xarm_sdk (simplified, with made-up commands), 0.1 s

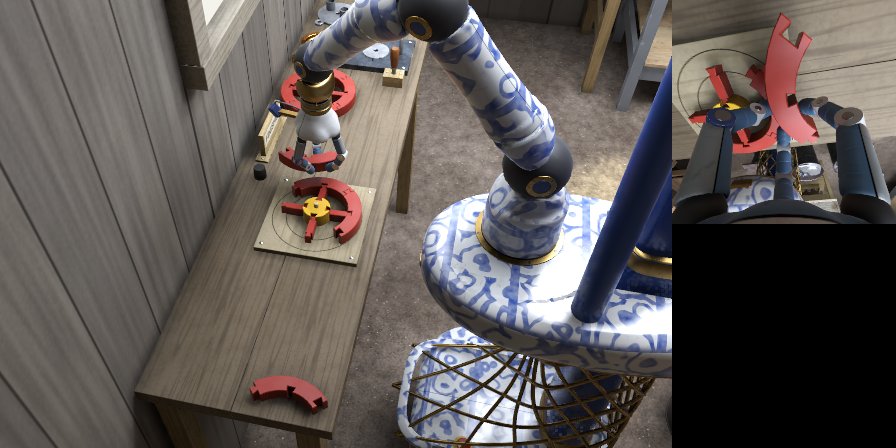R 471 -115 80, 1 -1 -100, -61 -79 1, 31, tips 0 -22 146, 23 14 147, -20 11 145. Base. Camera 173 880 1047, 17 -65 -74, -97 -24 -2
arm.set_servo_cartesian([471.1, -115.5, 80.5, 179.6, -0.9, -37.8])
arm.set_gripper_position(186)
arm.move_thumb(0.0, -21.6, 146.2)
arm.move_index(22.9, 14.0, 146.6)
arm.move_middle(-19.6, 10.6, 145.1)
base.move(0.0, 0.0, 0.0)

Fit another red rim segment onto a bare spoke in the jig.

arm.set_servo_cartesian([458.0, -64.4, 88.3, 179.5, -1.3, -38.8])
arm.set_gripper_position(98)
arm.move_thumb(0.0, -16.9, 144.5)
arm.move_index(14.8, 7.1, 143.6)
arm.move_middle(-14.8, 11.6, 144.0)
